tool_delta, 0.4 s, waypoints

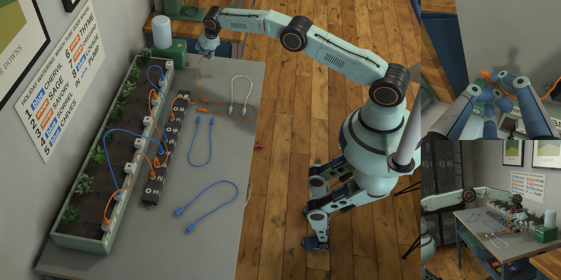R -13 1148 1455, -14 95 29, -59 16 -79, 16, tips 0 26 103, 10 1 144, -12 2 143. Base. Camera 2072, 0 77 64, 100 -1 0

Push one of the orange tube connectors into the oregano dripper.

R464550466452489545486t500500500i486500493m513498493 B500500500
